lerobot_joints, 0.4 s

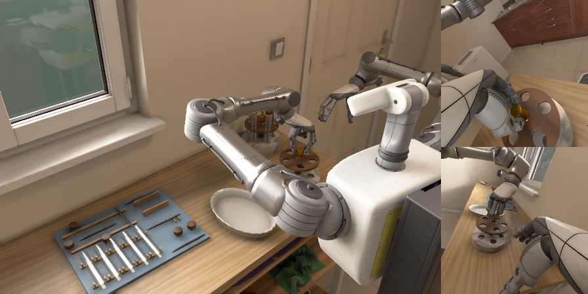R joints 59 85 -49 93 142 -76 -45, 559 -367 1025, -25 28 -93, 35 92 18, 104, tips 9 -10 133, 25 112 135, 6 113 135, -11 113 131. L joints 96 32 -78 102 118 -52 -33, 507 -137 991, 0 1 -100, 42 91 1, 24, tips 15 -28 134, 26 -68 135, 7 -69 135, -11 -47 60. Torso joints 668. Base. Camera -425 741 1799, 73 -42 -54, -50 -86 -1
{"right_j1.pos": 59.4, "right_j2.pos": 84.6, "right_j3.pos": -49.4, "right_j4.pos": 93.0, "right_j5.pos": 142.2, "right_j6.pos": -75.6, "right_j7.pos": -45.3, "right_grip.pos": 100, "right_thumb_x.pos": 8.8, "right_thumb_y.pos": -10.0, "right_thumb_z.pos": 133.1, "right_index_x.pos": 24.9, "right_index_y.pos": 112.3, "right_index_z.pos": 134.9, "right_middle_x.pos": 6.5, "right_middle_y.pos": 112.7, "right_middle_z.pos": 135.3, "right_ring_x.pos": -11.3, "right_ring_y.pos": 113.1, "right_ring_z.pos": 131.3, "left_j1.pos": 96.5, "left_j2.pos": 31.7, "left_j3.pos": -78.0, "left_j4.pos": 102.5, "left_j5.pos": 118.0, "left_j6.pos": -52.4, "left_j7.pos": -32.6, "left_grip.pos": 23, "left_thumb_x.pos": 15.0, "left_thumb_y.pos": -28.3, "left_thumb_z.pos": 133.6, "left_index_x.pos": 26.2, "left_index_y.pos": -68.4, "left_index_z.pos": 135.3, "left_middle_x.pos": 6.8, "left_middle_y.pos": -69.2, "left_middle_z.pos": 135.4, "left_ring_x.pos": -10.6, "left_ring_y.pos": -46.8, "left_ring_z.pos": 60.3, "t1.pos": 668.0, "forward.pos": 0.0, "left.pos": 0.0, "turn_left.pos": 0.0}

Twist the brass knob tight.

{"right_j1.pos": 59.4, "right_j2.pos": 84.5, "right_j3.pos": -49.4, "right_j4.pos": 92.9, "right_j5.pos": 142.1, "right_j6.pos": -75.6, "right_j7.pos": -45.4, "right_grip.pos": 100, "right_thumb_x.pos": 8.8, "right_thumb_y.pos": -9.9, "right_thumb_z.pos": 133.1, "right_index_x.pos": 24.9, "right_index_y.pos": 112.2, "right_index_z.pos": 134.9, "right_middle_x.pos": 6.5, "right_middle_y.pos": 112.7, "right_middle_z.pos": 135.4, "right_ring_x.pos": -11.4, "right_ring_y.pos": 113.0, "right_ring_z.pos": 131.4, "left_j1.pos": 116.1, "left_j2.pos": 34.6, "left_j3.pos": -106.3, "left_j4.pos": 116.4, "left_j5.pos": 90.8, "left_j6.pos": -19.8, "left_j7.pos": 24.9, "left_grip.pos": 27, "left_thumb_x.pos": 15.0, "left_thumb_y.pos": -27.7, "left_thumb_z.pos": 133.7, "left_index_x.pos": 26.1, "left_index_y.pos": -71.1, "left_index_z.pos": 135.3, "left_middle_x.pos": 6.8, "left_middle_y.pos": -71.5, "left_middle_z.pos": 135.4, "left_ring_x.pos": -10.6, "left_ring_y.pos": -46.3, "left_ring_z.pos": 61.3, "t1.pos": 668.1, "forward.pos": -0.1, "left.pos": 0.0, "turn_left.pos": 0.0}
